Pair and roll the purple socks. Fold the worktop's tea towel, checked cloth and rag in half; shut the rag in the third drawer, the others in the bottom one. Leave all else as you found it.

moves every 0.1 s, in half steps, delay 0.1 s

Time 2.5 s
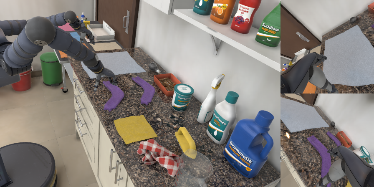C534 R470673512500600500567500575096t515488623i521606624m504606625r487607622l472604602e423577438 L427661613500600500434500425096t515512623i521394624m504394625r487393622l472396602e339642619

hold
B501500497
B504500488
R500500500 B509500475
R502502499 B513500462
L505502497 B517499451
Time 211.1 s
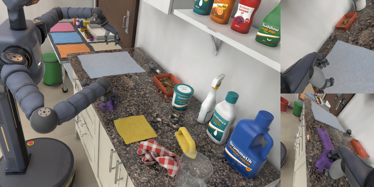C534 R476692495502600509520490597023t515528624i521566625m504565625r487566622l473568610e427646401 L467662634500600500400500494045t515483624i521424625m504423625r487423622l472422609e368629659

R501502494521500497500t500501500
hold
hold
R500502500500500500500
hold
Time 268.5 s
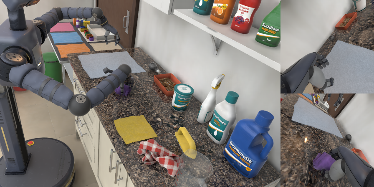C534 R498692532500600503518497598031t515524624i521571625m504567625r488564622l472567609e452654441 L467662634500600500400500494045t515483624i521424625m504423625r487423622l472422609e368629659

R541500483502522499500
R537500482504520499500
R521500489502512499500
hold
R500498500500500500500
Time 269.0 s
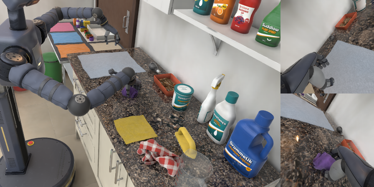C534 R507692528502600505534494594031t515524624i521571625m504567625r488564622l472567609e452653440 L467662634500600500400500494045t515483624i521424625m504423625r487423622l472422609e368629659

R500500502
hold
hold
hold
R519500490500512500500
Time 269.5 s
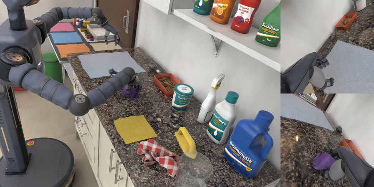C534 R507692529502600505534494594031t515524624i521571625m504567625r488564622l472567609e452653440 L467662634500600500400500494045t515483624i521424625m504423625r487423622l472422609e368629659

R540500481502524499500
R549500477502528499500
R547500476502526499500
R545498476502524499500
R545500474502526499500
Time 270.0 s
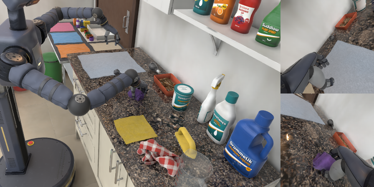C534 R517692523504600506552493585031t515524624i521571625m504567625r488564622l472567609e452653439 L467662634500600500400500494045t515483624i521424625m504423625r487423622l472422609e368629659

R543500473500524498500
R541500473500524498500
R542500471502524499500
R540500470502522499500
R536500467500520498500
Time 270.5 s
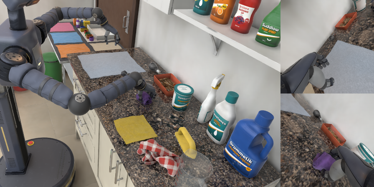C534 R529692516506600507570491571031t515524624i521571625m504567625r488564622l472567609e453652440 L467662634500600500400500494045t515483624i521424625m504423625r487423622l472422609e368629659

R533500467500520498500e501490494
R531500464500520498500
R531500462500520498500
R532502460500518498500
R530500462500518498500
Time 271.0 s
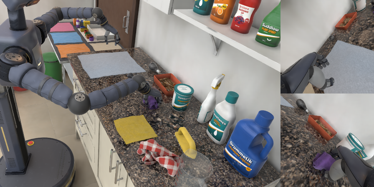C534 R538692507509599506581489557031t515524624i521571625m504567625r488564622l472567609e453650439 L467662634500600500400500494045t515483624i521424625m504423625r487423622l472422609e368630659

R530500460500518498500
R530500460500516498500
R530500460500516498500
R530500460502516499500
R528500459500516498500
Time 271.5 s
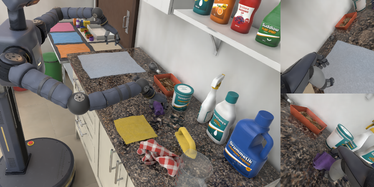C534 R546692496511599506589488544031t515524624i521571625m504567625r488564622l472567609e453650438 L467662634500600500400500494045t515483624i521424625m504423625r487423622l472422609e368629659

R527500457500514498500
R527500457500514498500
R527500457500514498500
R527500457500512498500
R524500458498510500500
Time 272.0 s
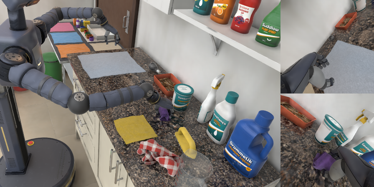C534 R554692483513599505594486531031t515524624i521571625m504567625r488564622l472567609e453649438 L467662634500600500400500494045t515483624i521424625m504423625r487423622l472422609e368629659

R515500473498506500500
hold
R500500498
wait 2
Rt500499500i500501500m500502500r500502500l500501500
Rt500491501i500509501m500510501r499512501l500511502
Rt500480501i500519500m500521501r500521501l500522500
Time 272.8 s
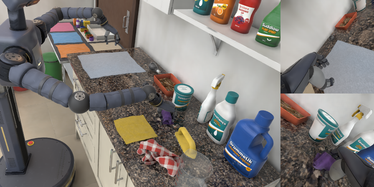C534 R556692480514599504595486528032t515523624i521572626m504568625r488565622l472567609e453649439 L467662634500600500400500494045t515483624i521424625m504423625r487423622l472422609e368629659

Rt500476500i500522500m500525500r500525501l498527497
Rl500518496
Rm500510499r500513498l501510497
hold
hold
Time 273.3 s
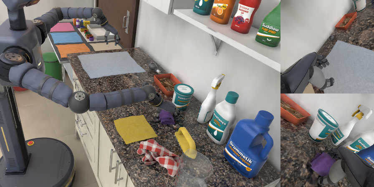C534 R556692480514599504595486528081t515499624i521595626m504595625r488592623l471596607e453649439 L467662634500600500400500494045t515483624i521424625m504423625r487423622l472422609e368629659

hold
hold
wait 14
R500480500e503484497
R500462500
R500454500
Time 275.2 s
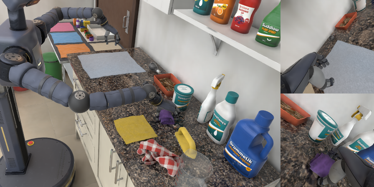C534 R556688480514599503595486528083t515498624i521595626m504596625r488596621l473595607e454646438 L467662634500600500400500494045t515483624i521424625m504423625r487423622l472422609e368629659

R498456500
R496456499
R494458499
R490458498
R486458497
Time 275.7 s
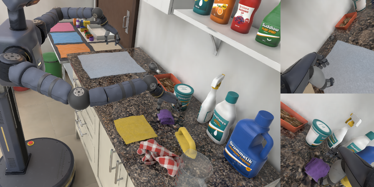C534 R555677479514599504595486528083t515498624i521595626m504596625r488596621l473595607e454642436 L467662634500600500400500494045t515483624i521424625m504423625r487423622l472422609e368629659

R484458496
R484462496
R488476499
hold
R500500500
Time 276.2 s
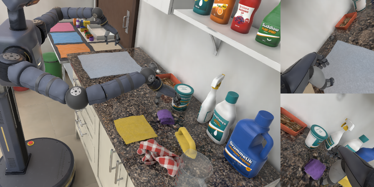C534 R551669479514599504595486528083t515498624i521595626m504596625r488596621l473595607e453639433 L467662634500600500400500494045t515483624i521424625m504423625r487423622l472422609e368629659

hold
R499500504t500506500i500498499m500496500r500495500l500496502 L505500497
R489496522t500514500i500490499m500488500r500487500l500488502 L529502488
R478496540500500502500t500514500i500489500m500488500r500487500 L558504481500502500500
R476498550499502504500t500513500i500487500m500488500r500487500l500489501e503492507 L573506476500504500500
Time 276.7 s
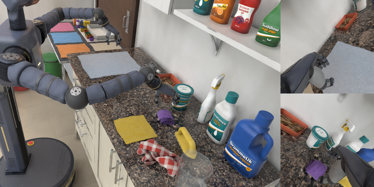C534 R550668482514599504595486528068t515506624i521589625m504589625r488588621l473587609e453639433 L471662632500600500400500495045t515483624i521424625m504423625r487423622l472422609e371629659

R478498550499502504500t500501500i500498500m500499500r500495500l500498500 L574508474500504500500
R478496550499500504500t500509500i500495500m500498500r500496500l500498500 L570510473500504500500
R478496550499498504500t500501500i500497500m500496500r500497500l500498500 L568508473500504498500
R480496549499500504500t500504500i500495500l500497500 L568508473500504498500
R481500547499500504500i500496500m500495500 L568508471
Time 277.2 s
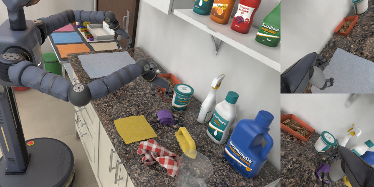C534 R543668497510599502596490528048t515516624i521579625m504579625r488578621l473580609e455638438 L492664625500600500400500499045t515483624i521424625m504423625r487423622l472422609e394630653

R483500547499500504500t500510499i500495500r500499500 L569510469500502500500e565496468
R483500545499500504500t501522496i500489499m500496499 L569512469500504498500e564496466
R485500548499500504500t500503500i500498500m500498500 L567512468500504498500
R487502548499500504500t500492501i500503500m500499500 L565512468500504498500
R492504550499500504500m500501500 L565512468
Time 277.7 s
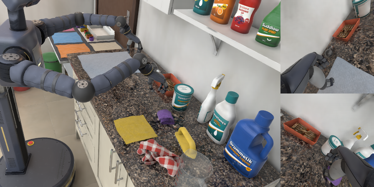C534 R539668508507600502596493528030t516529623i521571625m504575625r488577621l473579609e456638444 L509667617500600500400500502045t515483624i521424625m504423625r487423622l472422609e408630645

R498508551499500504500m500501500 L565514468500502500500
R504512552499500504500e509490549 L564516466500504500500
R508514553499500504500 L564516464500504498500
R512516554499500504500 L564518464500504498500
R513518557499500504500 L564518464
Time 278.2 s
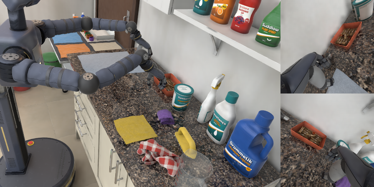C534 R540671522503600501596497528044t515517624i521576625m504576625r488577621l473579609e459636456 L526671608500600500400500505045t515483624i521424625m504423625r487423622l472422609e423631632

R516520555 L563518461500502498500
R517520551500502502500 L558518462500502498500
R511512531 L536512478500502500500
R503502513 L512504493
hold
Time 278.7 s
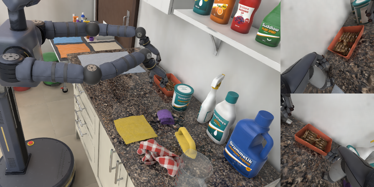C534 R544675534500600500596500527044t515517624i521576625m504576625r488577621l473579609e459636475 L539676600499600499400499507045t515483624i521424625m504423625r487423622l472422609e436633612

hold
hold
R500502498
B500500504
B500500515
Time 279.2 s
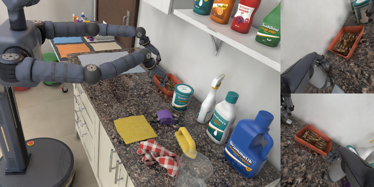C534 R543675534501600500596499527044t515517624i521576625m504576625r488577621l473579609e459636475 L539676600500600500400500507045t515483624i521424625m504423625r487423622l472422609e436633612

B500500531
R498498508 L496500507 B500500547
B500500559
L496500507 B500500567
R498500501 B500500571
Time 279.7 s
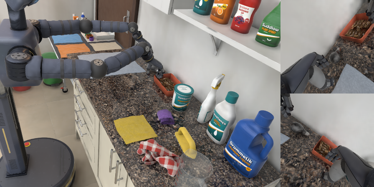C534 R538675568500600500590499544044t515517624i521576625m504576625r488577621l473579609e465636495 L521676633500600500401500489045t515483624i521424625m504423625r487423622l472422609e418633626

R498500500 L499498498 B500500570
R498500500500498500500 B500500565
B500500556
R500500498500500500500 B500500544
R503500497 L503498497 B500500529
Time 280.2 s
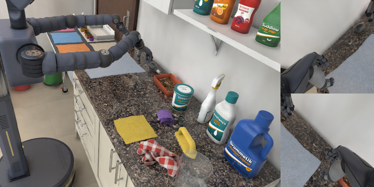C534 R523675607500600500578500562044t515517624i521576625m504576625r488577621l473579609e467636517 L493676666500600499405500469045t515483624i521424625m504423625r487423622l472422609e396633637

R503498495 L503498495 B500500513
R504498493 L506498493
L505500495502500500500
hold
L498500501
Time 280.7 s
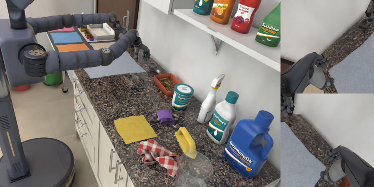C534 R520675612500600500576500565044t515517624i521576625m504576625r488577621l473579609e467636523 L489675670500600500406500465045t515483624i521424625m504423625r487423622l472422609e390633639

hold
hold
hold
R504526499 L505524503
R509552498 L510550509
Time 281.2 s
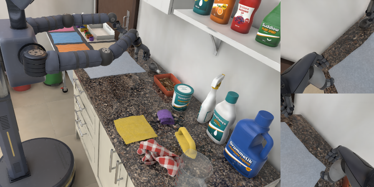C534 R520677612500600500576499565044t515517624i521576625m504576625r488577621l473579609e467637523 L489677671500600500406500465045t515483624i521424625m504423625r487423622l472422609e390634638

R510560500 L512558511
R510552500500502502500 L510548509
R506540499 L505538505
R500530500 L501530502
R500524500 L502524500
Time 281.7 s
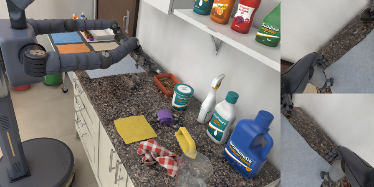C534 R522690612499600500577500564044t515517624i521576625m504576625r488577621l473579609e465642525 L491689673500600500406500465045t515483624i521424625m504423625r487423622l472422609e395639633

R500522500 L504520501
R502518500 L502518500
R502510500 L500512500
R500504500
L500500500
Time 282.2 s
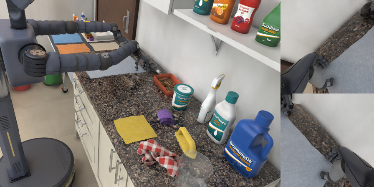C534 R522693612500600500577500564044t515517624i521576625m504576625r488577621l473579609e465644526 L491693673500600500406500465045t515483624i521424625m504423625r487423622l472422609e396641632

Ri501500500
hold
Rt500505500i500496500m500496500r500496500l500496500 Lt500496500i500504500m500504500r500504500l500505500
Ri500495500m500495500r500495500 Lt500495500m500505500r500505500
Rl500496500 Li500504500r500505500l500505500
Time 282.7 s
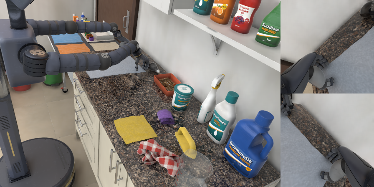C534 R522693612500600500577500564039t515520624i521574625m504573625r488574621l473576609e465644526 L491693673500600500406500465039t515481624i521426625m504426625r487426622l472425609e396641632

R500502500t500504500i500496500m500496500r500495500l500495500 Lt500496500i500504500m500505500r500505500l501505500
Rt500504500i500496500m500496500r500495500 Lt500497500i500504500m500505500r500505500l501505500
Rt500504500i500496500m500496500l500495500 Lt500497500i500504500r500505500l500505500
Rt500505500i500496500m500496500r500496500l500495500 Lt499497500i500504500m500505500r500505500l500505500
Rt500505500i500496500m500496500r500496500l500495500 Lt499496500i500504500m500505500r500505500l500505500
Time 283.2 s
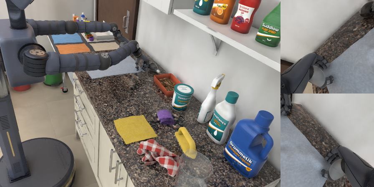C534 R522693612500600500577500564029t515524625i521568625m504567625r488568621l472569609e465644526 L491693673500600500406500465028t515476624i521432625m504433625r487434622l472432609e396641632

Rt500505500i500495500m500496500r500496500l500495500 Li500504500m500505500r500505500l500505500
Rt500506500i500495500m500495500r500496500l500495500 Lt500496500i500504500m500505500r500505500l500505500
Rt500506500i500495500m500495500r500496500l500495500 Lt500496500i500504500m500505500r500505500l500505500
Rt500506500i500495500m500495500r500496500l500495500 Lt500496500i500504500m500505500r500505500l500505500
Rt500506500i500495500m500495500r500496500l500495500 Lt500496500i500504500m500505500r500505500l500505500
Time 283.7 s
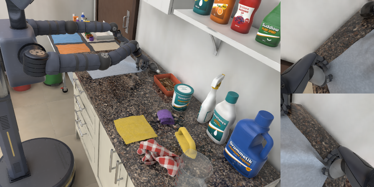C534 R522693612499600500577500564017t515530625i521562625m504561625r488562621l472562609e465644526 L491693673500600500406500465017t515471624i521437625m504440625r487441622l472439609e396641632

Rt500506499i500494500m500495500r500496500l500494500 Lt500496500i500504500m500505500r500505500l500505500
Rt500507499i500494500m500495500r500496500l500494500 Lt500496500i500505500m500505500r500505500l500505500
Rt500507500i500494500m500495500r500495500l500494500 Lt500495500i500505500m500505500r500506500l500505500
Rt499505500i500493500m500494500r500495500l500494500 Lt500495500i500505500m500505500r500506500l500505500
Rt499505500i500493499m500494500r500495500l501494500 Lt500495500i500505500m500505500r500506500l500505500
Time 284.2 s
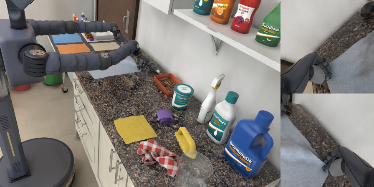C534 R522693612500600500577500564003t516537625i521554626m504555626r488555621l472553610e465644526 L491693673500600500406500465003t515464624i521445625m504448625r487449622l472448609e396641632

Rt499508499i500492498m500493499r500495500 Lt500495500i500505500m500505500
Rt499504499m500493499r500495500 Lt500495500i500505500m500504500l501502500
Rt501518494i499490497m500494497r500495500 Lt500495500i500506499
Rt503531487i498484493m501490495 Lt500494500
Rt505541479i497479490m501488493 Lt500493499
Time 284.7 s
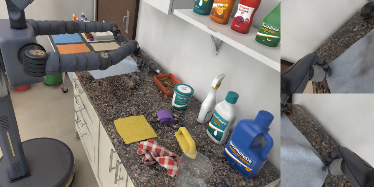C534 R522693612500600500577500564000t515536626i522550626m503552627r488548622l473548609e465644526 L491693673500600500406500465000t515460625i521450626m504453626r487453622l473451609e396641632

Ri498479490 Lt500493499i500502499
Rt506541479 Lt502485494i499509497m500505498
Lt503473487i498516493m501508495
Lt505464480i497522490m501511494
Lt505466481
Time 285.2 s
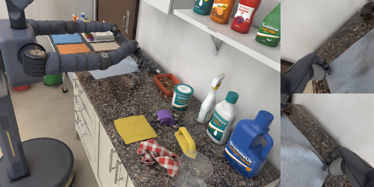C534 R522693612500600500577500564000t515536626i521550625m502550625r488547621l473548609e465644526 L491693673500600500406500465000t515454624i522449626m505454625r487453622l473451609e396641632

Lt505469482
hold
Lm499509494
hold
hold
hold
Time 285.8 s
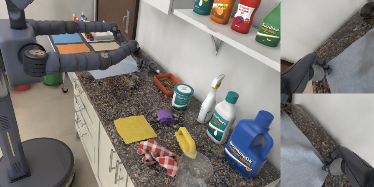C534 R522693612500600500577500564000t515536626i521550625m502550625r488547621l473548609e465644526 L491693673500600500406500465000t514454623i522450626m504454625r487453622l473451609e396641632

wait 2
Lt501504501i499500499m500496500r500496500l500496500
Lt500505501i500499500m500495501
hold
Lt502480490i499515494m500507497r500502500l500503500
Lt504467482i497522490m501512494
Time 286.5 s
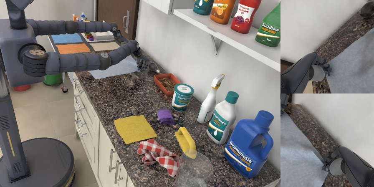C534 R522693612500600500577500564000t515537626i521550625m502550625r488547621l473548609e465644526 L491693673500600500406500465000t514456623i523449626m503451625r487450622l473448609e396641632

Lt505467482l500503500
Lt505474485i495516492
Li496518491m499512494
Lt502482490i498510495m497505497r500496500l500498500
Lt501489494i500506497m497502498l500496500
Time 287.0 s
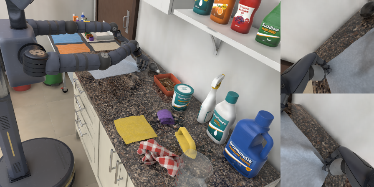C534 R522693612500600500577500564000t515537626i521550625m502550625r488547621l473548609e465644526 L491693673500600500406500465000t514450621i522453625m505451625r487452622l473451609e396641632

Lt500498498i500501500m498500500r500497500
Lt500501499i499500500m500499500
Lt499506501i499498501m500499501
L502496499t499506501i500498501m500498501
L505488497t499504501
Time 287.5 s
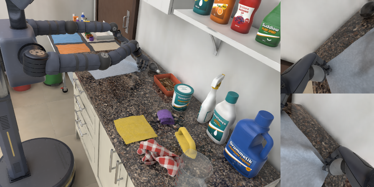C534 R522693612500600500577500564000t515537626i521550625m502550625r488547621l473548609e465644526 L491693673500600500406500465000t513451620i523451625m503451625r487449622l473447609e396641632

L507482496500498502500i501498500
L507482496t499504500
L505486497t498504500i502497501
Lt498504500
L500498500500498500500t498504501
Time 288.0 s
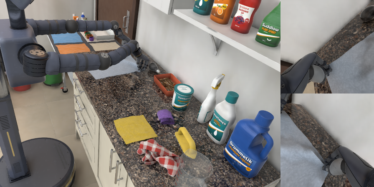C534 R522693612500600500577500564000t515537626i521550625m502550625r488547621l473548609e465644526 L492689672499600500407499464000t514452619i524451625m503451625r487449622l473447609e398638630

Li501497501
Lt497504501
hold
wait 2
L501502502i499501500
Lt499496499i498504499m500501500
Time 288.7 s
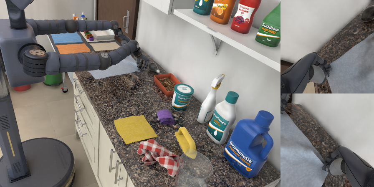C534 R522693612500600500577500564000t515537626i521550625m502550625r488547621l473548609e465644526 L492689672499600500407499464000t512455620i525448626m503449626r487449622l473447609e398638631

Lt500484493i497511496m500505498
Lt502473485i497517492m501509495
Lt501481490i497512495m501507496
L502502500t501488493i500505498m502506497
Lt502500498i504498501m502502498r500496500l499494501
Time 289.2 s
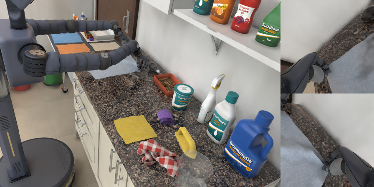C534 R522693612500600500577500564000t515537626i521550626m502550625r488547621l473548609e465644526 L492689672499600500407499464000t510449618i521455624m500446627r487449622l473447609e398638630

L502502499t498522504i501480504m502485502r499485501l499486501
L502504499t496536505i501468504m501479500r499477501l500477500
Lt497533504m501483500r500484500l500484500
L502504500t501521501i500481499m501488498r501491499l501492499
Lt503508500i499492498r501494499l501494499
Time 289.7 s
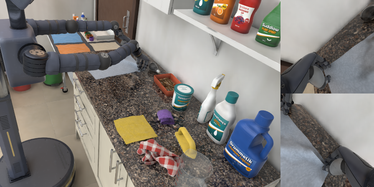C534 R522693612500600500577500564000t515537626i521550626m502550625r488547621l473548609e465644526 L493690672499600500407499464033t508477622i524430628m502429627r486430623l472427610e399639630

L502502499t504502501m501497499
L502502499i499500499r500496500
L502504499t502499501i499500499
L502504500t502499501
L502504500t502499501i499500500
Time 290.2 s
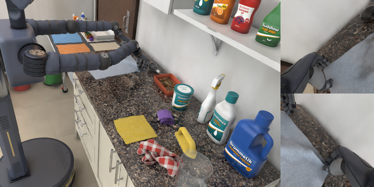C534 R522693612500600500577500564000t515537626i521550626m502550625r488547621l473548609e465644526 L493690671499600500407499464046t512484623i522423626m503424626r487424622l473421609e399639629

L502502499
L502502499
L502502500
L502502500t501499501
hold
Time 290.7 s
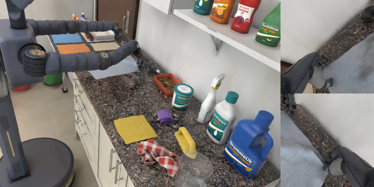C534 R522693612500600500577500564000t515537626i521550626m502550625r488547621l473548609e465644526 L493691671499600500407499464045t514484624i521423626m503424626r487424622l473421609e400639628

Lm501500499
hold
L502502500
L502506500
L502508500
